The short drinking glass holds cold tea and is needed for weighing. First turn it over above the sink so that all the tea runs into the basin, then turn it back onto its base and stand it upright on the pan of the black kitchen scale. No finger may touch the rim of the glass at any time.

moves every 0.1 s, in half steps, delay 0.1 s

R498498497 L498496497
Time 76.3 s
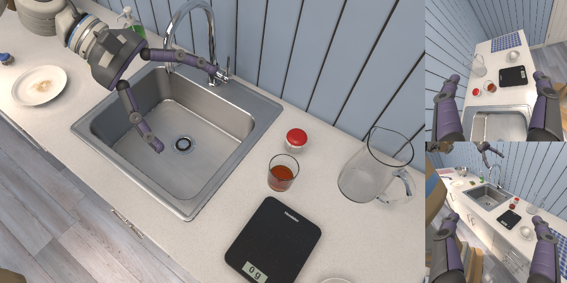C558 R499590200496534594600495507126t500426646i500574647e469592099 L487591329577554465443532424126t500575646i500426647e388580360

L502504499500498500500
L506514501498494501500e504512499
L514534502496486501500
L527556505493478501500
L536582507491470502500
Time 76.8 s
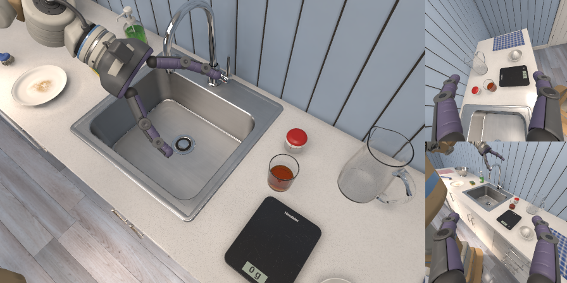C558 R499590200496534594600495506126t500426646i500574647e469592099 L490596330579554469449529419126t500575646i500426647e388582359

L545596508488464501500e508522497
L549608507487460503500e521518501
L552612508487458503500e533500510
L539592508490464503500
L522564506494474502500
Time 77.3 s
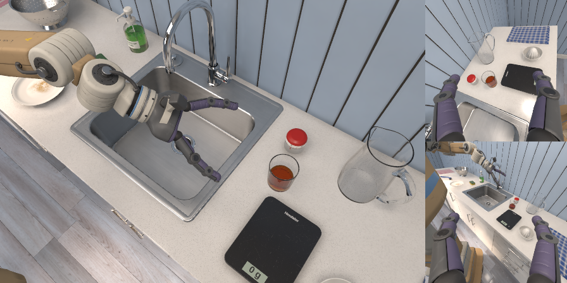C558 R499590200496534594600495506126t500426646i500574647e469592099 L504624333584554491477518404126t500575646i500426647e392585360

L514542502496484501500
L512536506496486501500e539474510
L510534510497484500500e519530495
R497498500 L514534504497484500500e505582481
L524554501493480501500e511626459
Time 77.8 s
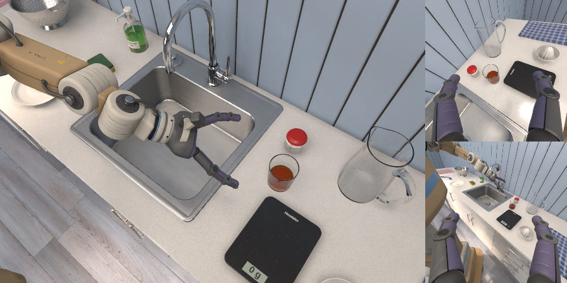C558 R499590200496534594600495506126t500426646i500574647e469592099 L509636336584555503494514401126t500575646i500426647e400583361

L539584505490470503500e526646436
L552604508487462503500e543644418
L557610508487460503500e555622411
L553598512488462504500e558588419
L545580513491468505500e558558431
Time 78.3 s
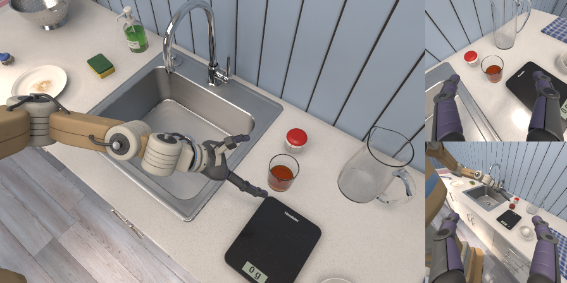C558 R499590200496534594600495506126t500426646i500574647e469592099 L522661338579558521523504403126t500575646i500426647e408617345

L533558512494476502500e550536450
L521536511497482500500
L509518508497490500500
hold
hold
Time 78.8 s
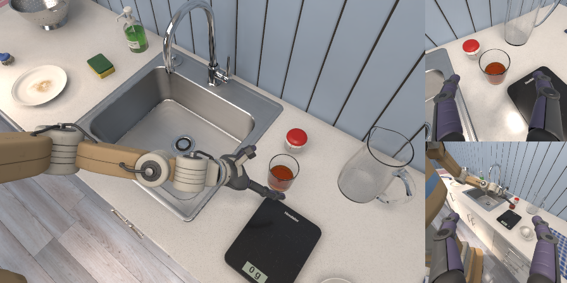C558 R499590200496534594600495506126t500426646i500574647e469592099 L529673341573561530538500408126t500575646i500426647e419626333

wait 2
L498496501
L497494502
hold
L496496501
hold
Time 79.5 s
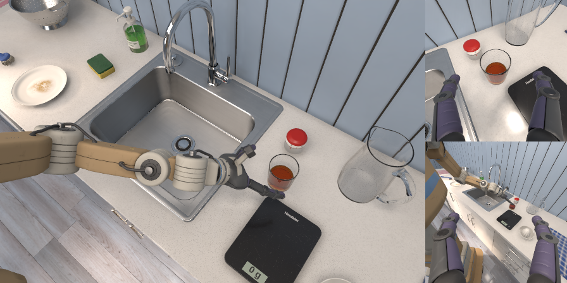C558 R499590200495534594600495507126t500426646i500574647e469592099 L529672341573561530538500408126t500575646i500426647e419626333

hold
L508514504t500493500i500507500
L521534511t500488500i500512500
L535552516502500499500t500489500i500512500
L542564518t500491500i500511500
L544560517t500493500i500511500
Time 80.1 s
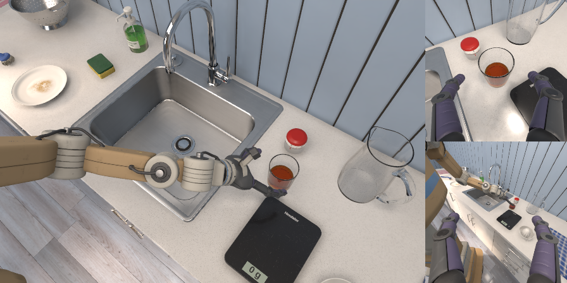C558 R499590200496534594600495506126t500426646i500574647e469592099 L532677343573561531539500408114t500566646i500435647e424627330

L538550516500498500500i500511500
L527532512t500495500i500511500
L515516506t500494500i500511500
Lt500493500i500511500
Lt500492500i500511500
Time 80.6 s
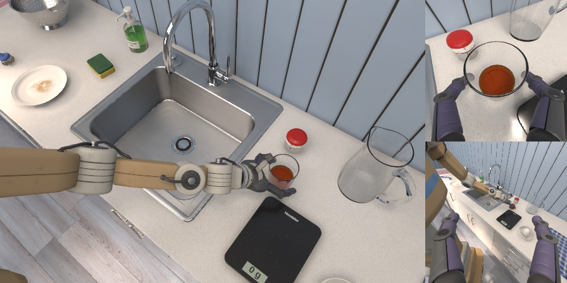C558 R499590200496534594600495506126t500426646i500574647e469592099 L543691347573560531539500408086t500555646i500452647e438627322

L497498500t500492500i500511500
Lt500492500i500499500
Lt500497500
Lt500495500i500514498
Lt500486498i500530493
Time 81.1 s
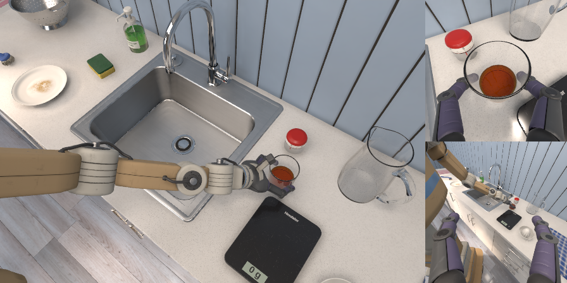C558 R499590200496534594600495506126t500426646i500574647e469592099 L543692347573560531539500408071t500546646i500459647e438627321

L497494502t500477496i500540488
L497482500t500476496i500536489
L497466500t500472495i500537489e490494520
L493442501e479492532
L488428504
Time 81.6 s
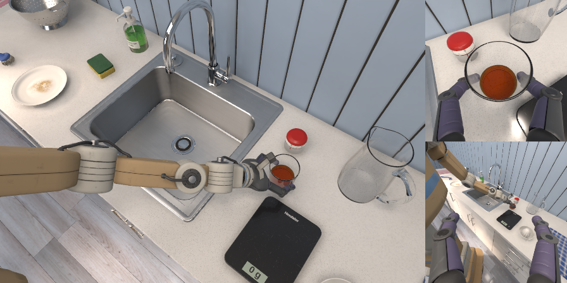C558 R499590200495534594600495507126t500426646i500574647e469593099 L543689347573560531539500408066t500545646i500462646e437627323

L486436508
L486454508
L490474503
hold
hold
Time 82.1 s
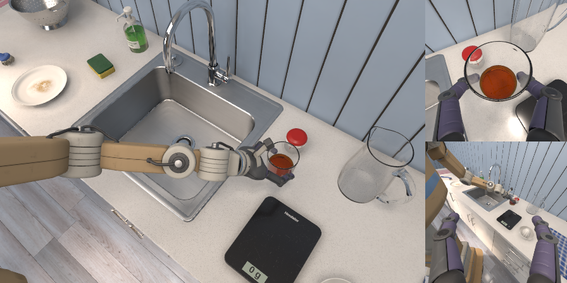C558 R499590200495534594600495507126t500426646i500574647e469592099 L540677349573560532539500408066t500545646i500462646e430625330

hold
hold
hold
hold
L498496497
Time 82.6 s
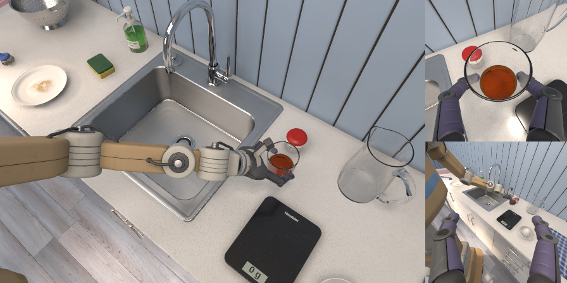C558 R499590200495534594600495507126t500426646i500574647e469592099 L540677349573560532539500408066t500545646i500462646e430625330

hold
hold
hold
L488494504
L477494510
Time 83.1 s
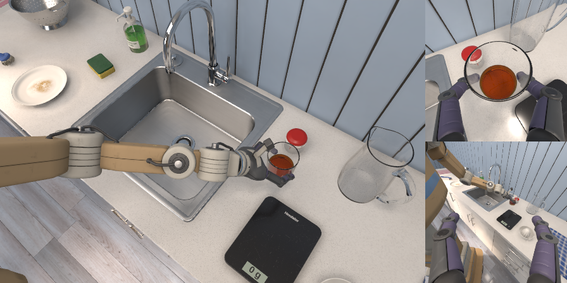C558 R499590200496534594600495507126t500426646i500574647e469592099 L540677349573560532539500408066t500545646i500462646e430625330

L457494523500498500500
L440492534500494500500
L421492545500494500500e437488537
L405492554500492500500e424478542
L399492559500492500500e420472540
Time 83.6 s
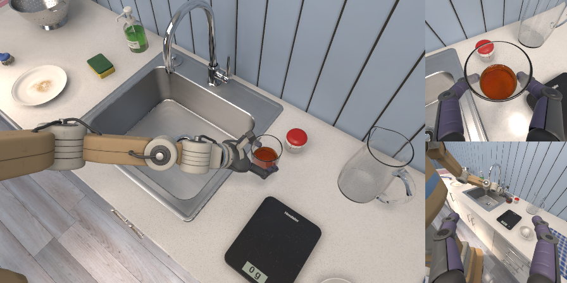C558 R499590200495534594600495507126t500426646i500574647e469592099 L530676354572561533542500409066t500545646i500462646e419624336

L399494559502492499500e420468537
L399492556502492499500e425462534
L398492558500492500500e424460527
L398492558500492500500e425468511
L396492559500492500500e426470502
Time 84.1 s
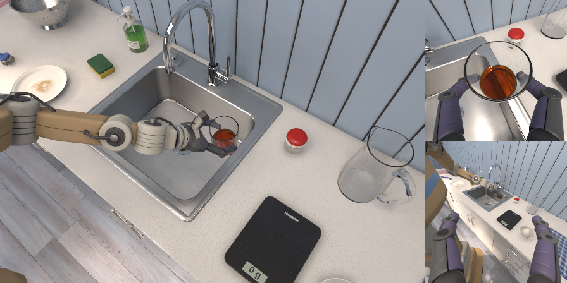C558 R499590201495534594600495507126t500426646i500574647e469592099 L501675371570560539548500412066t500545646i500462646e396615345

L399490556504494502500e429476494
L402492557508496504500
L416494548515504509500
L433494538521512514500
L453494524529520518500
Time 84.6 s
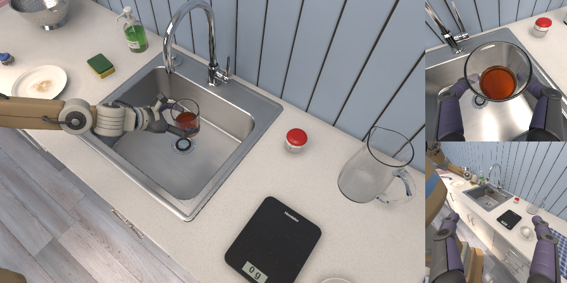C558 R498590201495534594600495507126t500426646i500574647e469593099 L475674386567560543550506414066t500545646i500462646e378606345

L473494514534526521500
L484496505541534526500
L493496501545540531500e517468525
L498496497548542531500t500474496
L498494497548542531500
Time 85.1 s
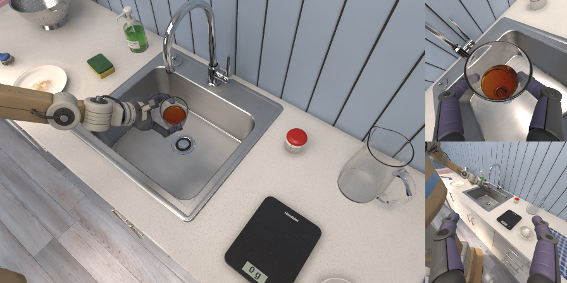C558 R499590201495534594600495507126t500426646i500574647e469592099 L468674391566560545520543412066t500545646i500462646e376598349

L498494497549542530500
L498492497552542528500e522482518
L496492498556540522500
L496488498559540517500
L498486497565536512500i500539487
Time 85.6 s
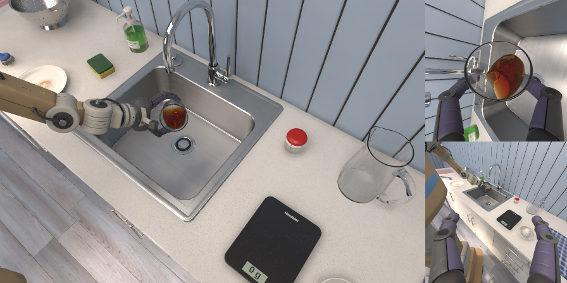C558 R499590201496534594600495506126t500426646i500574647e469592099 L468674391568556547474578444066t500545646i500462646e381593353

L496484495571534510500
L496484495576530509500
L498482497579526507500
L498482497582520504500
L496480495583516506500
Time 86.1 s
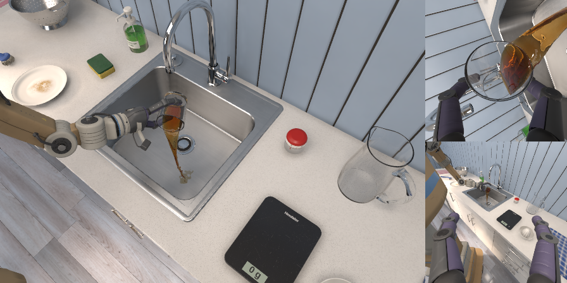C558 R499590201496534594600495506126t500426646i500574647e469592099 L468670391578531554457589512066t500546646i500463646e380605347

L498482497583510506500
L497482500585504507500
L498484497581498510500
L498484497575494512500
L499488498567492514500
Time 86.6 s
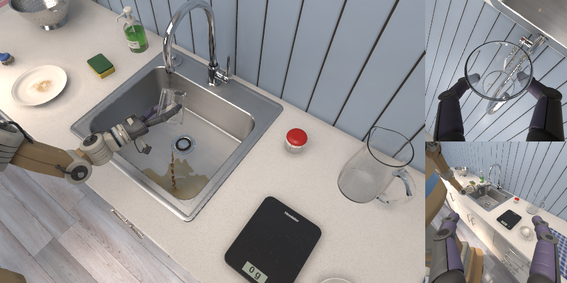C558 R499590201496534594600495506126t500426646i500574647e469592099 L468665391582493556454551573066t500546646i500463646e388624333

L497490500555490512500
L497494500543490512500e559528461
L497496500533490512500
L497496500522494508500
L497496500512496506500
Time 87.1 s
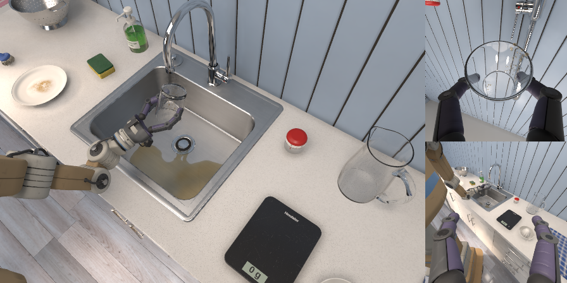C558 R499590201496534594600495506126t500426646i500574647e469592099 L468663390580477555446509584066t500545646i500463646e404633322

L497496500
L497496500503500500500
hold
hold
L497496500492502496500e484498505
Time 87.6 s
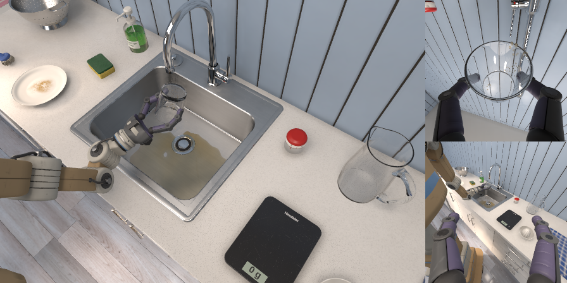C558 R499590200496534594600495506126t500426646i500574647e469592099 L468663390580475554444499583066t500545646i500463646e407634321

L497496500484504492500e471496508
L497498500472508487500e457492513
L499498498458510482500
L499500498441512477500
L498504497425514475500
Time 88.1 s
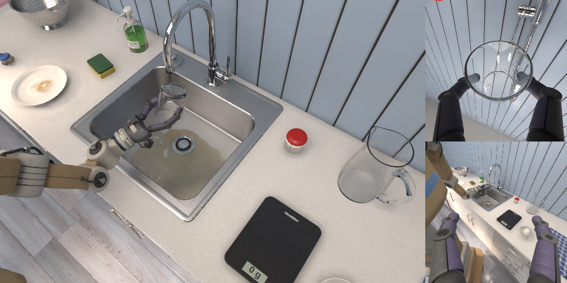C558 R499590200495534594600495507126t500426646i500574647e469593099 L468663390581478555448517584066t500546646i500463646e398632324

L496506498415510476500
L498506497409506478500
L500506497409502478500
L500506497406496480500
L499506498405490483500
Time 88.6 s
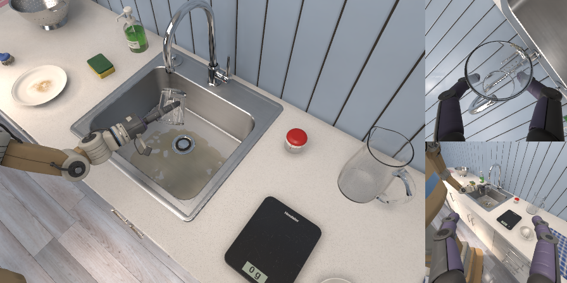C558 R498590201495534594600495507126t500426646i500574647e469592099 L468667391582505557466584542066t500546646i500463646e380620333

L500506497406484484500
L505506491408476483500
L514508482410472482500
L524508466415470483500e504484515
L537506450416468484500e513496513
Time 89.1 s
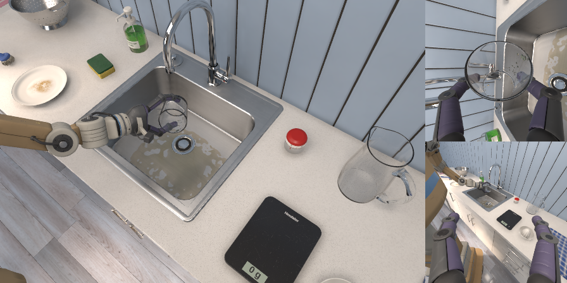C558 R499590201495534594600495507126t500426646i500574647e469592099 L469671389576540551482589457066t500546646i500463646e373609340

L552504431420466482500e521516501
L561502419426464480500
L568498408429464477500
L571498406437468475500
L571498403447474478500
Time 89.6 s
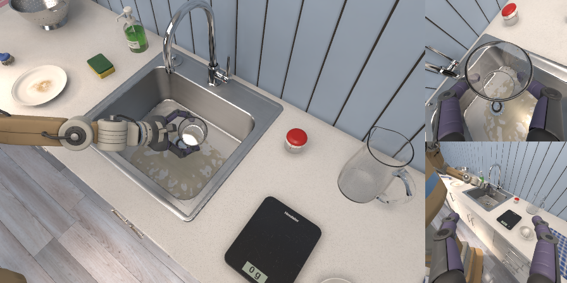C558 R499590201495534594600495507126t500426646i500574647e469592099 L482674373571559540514544411066t500546646i500463646e379615338

L572498400458482482500e552554459
L570496404470494488500
L571496403481502492500
L570498407492510496500
L570498407499516498500
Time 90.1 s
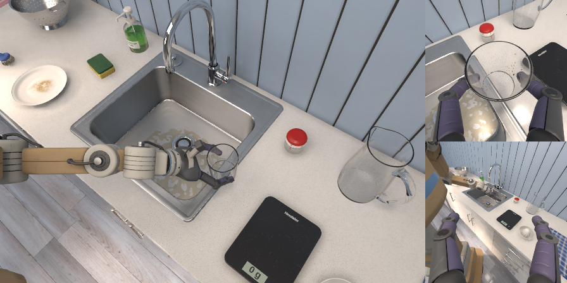C558 R499590200496534594600495506126t500426646i500574647e469592099 L504675345575561527533501406066t500546646i500463646e392629327

L570496407500516500500
L571496403500516500500e572520469
L571500403500516500500e574514468
L568504408499516498500e571510464
L558516421499514498500
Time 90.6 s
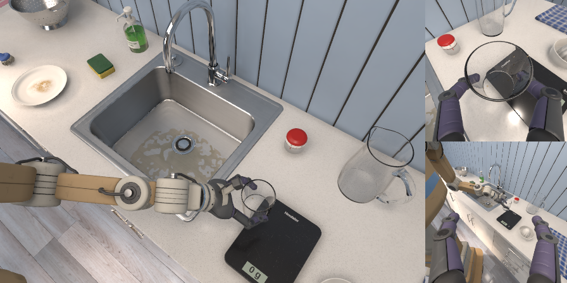C558 R499590200496534594600495506126t500426646i500574647e469592099 L524675320578561516520501402066t500546646i500463646e411636318

L545528437500512500500
L526534459
L510532480
L501528494
L497522500
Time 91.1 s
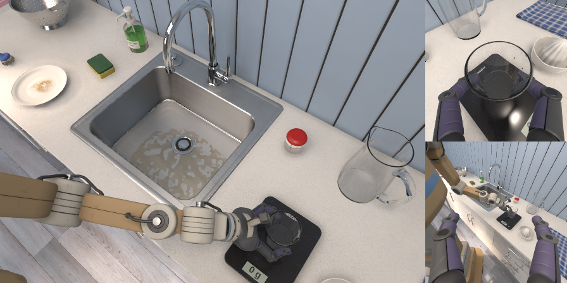C558 R499590200496534594600495506126t500426646i500574647e469592099 L536683305579561510512501401066t500546646i500463646e422637309

L498514501
L498510501
hold
hold
hold
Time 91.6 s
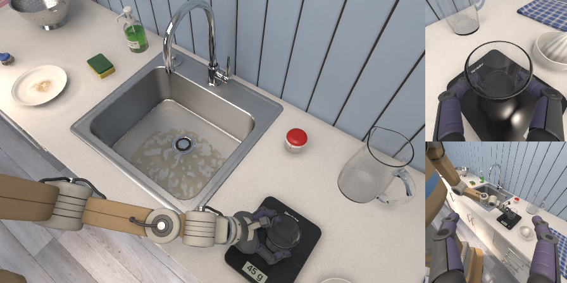C558 R499590200496534594600495507126t500426646i500574647e469592099 L536687305579560510512501401066t500545646i500463646e423637308

L496500501t500480497i500530492
Lt500493500i500511499
Lt500501500i500499500
Lt500503500i500497500
Lt500505500i500496500
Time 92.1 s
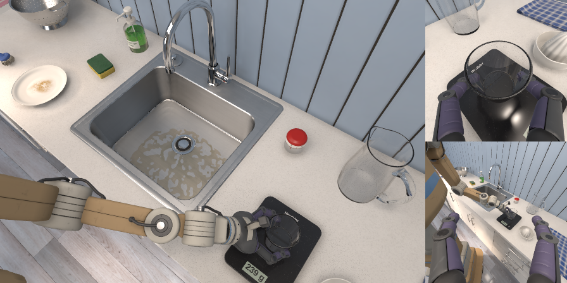C558 R499590200495534594600495507126t500426646i500574647e469592099 L536687305579560510512500401068t500546646i500462647e423637308

Lt500516500i500480500
Lt500526499i500468499
Lt500520500i500475500
Lt500510500i500482499
Lt500503501
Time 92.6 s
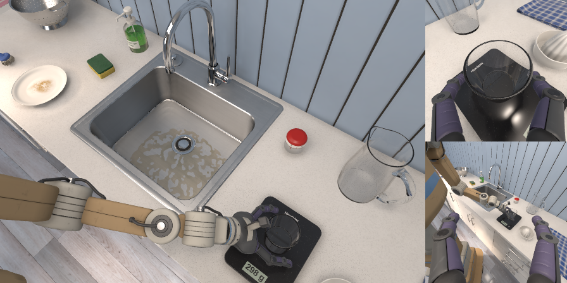C558 R499590200495534594600495507126t500426646i500574647e469592099 L536688305579561510512501401113t500568646i500438647e423637308

Lt500503500
hold
L497496500t500500499
L492492499t500499500
L484486500
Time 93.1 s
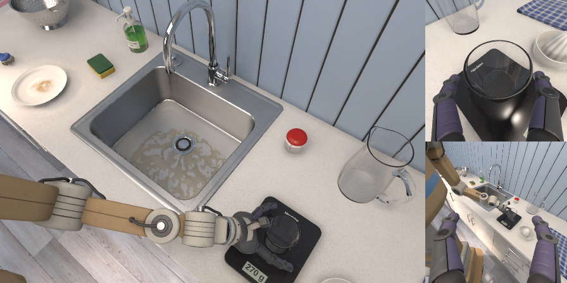C558 R499590200495534594600495507126t500426646i500574647e469592099 L536688305579561510512501401126t500575646i500426646e423637308

L473474498
L462462497
L455448497e459500522
L449436497e457496526
L449430497
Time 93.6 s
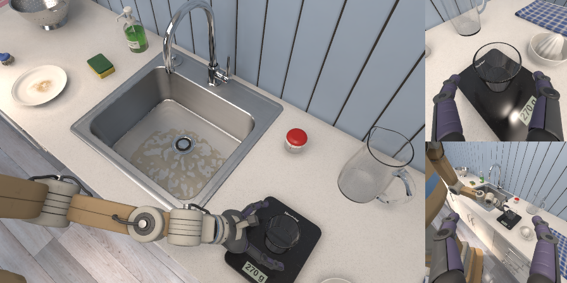C558 R499590200495534594600495507126t500426646i500574647e469592099 L529681304579561510512501401126t500574646i500426646e415638311

L453428496
L462436497
L469446496
L479462499
L487476500
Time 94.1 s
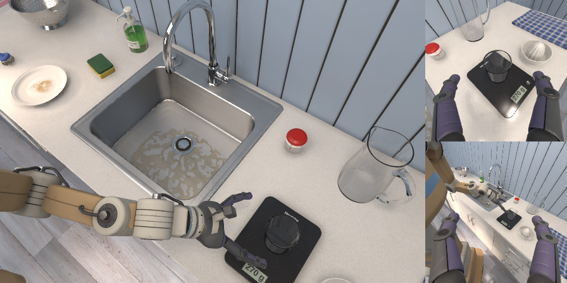C558 R499590200495534594600495507126t500426646i500574647e469592099 L517663302579561510512501401126t500574646i500426646e406637315

hold
L498494501
L498496501
hold
hold
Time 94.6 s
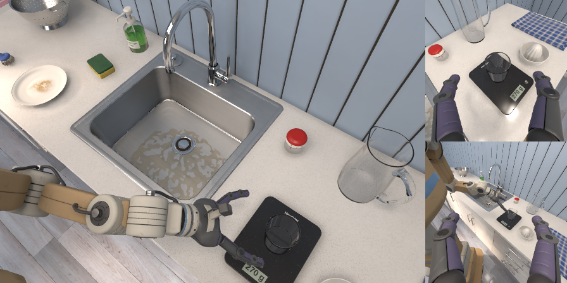C558 R499590200495534594600495507126t500426646i500574647e469592099 L516660302579561510512501401126t500574646i500426646e405637315

hold
hold
L498498501
hold
hold
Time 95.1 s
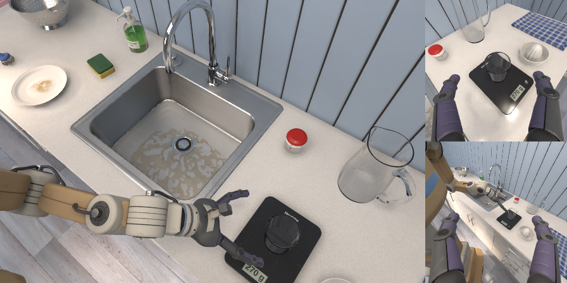C558 R499590200496534594600495507126t500426646i500574647e469592099 L516660302579561510512501401126t500574646i500426646e405637315

hold
hold
hold
hold
hold
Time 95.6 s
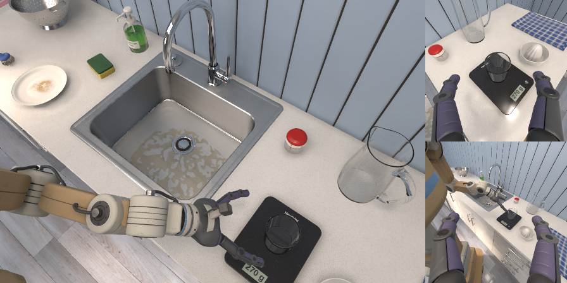C558 R499590200496534594600495506126t500426646i500574647e469592099 L516660302579561510512501401126t500574646i500426646e405637315

hold
hold
hold
hold
hold
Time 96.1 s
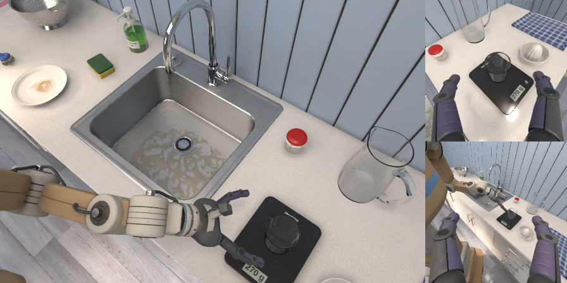C558 R499590200496534594600495506126t500426646i500574647e469592099 L516660302579561510512501401126t500574646i500426646e405637315

hold
hold
hold
hold
hold
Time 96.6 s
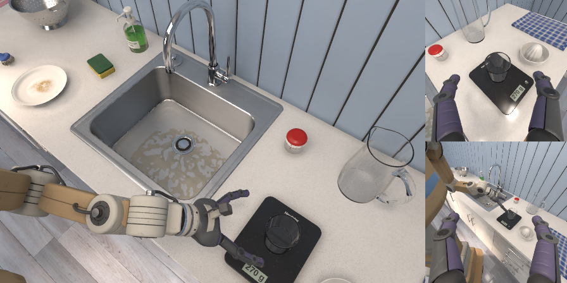C558 R499590200496534594600495506126t500426646i500574647e469592099 L516660302579561510512501401126t500574646i500426646e405637315

done
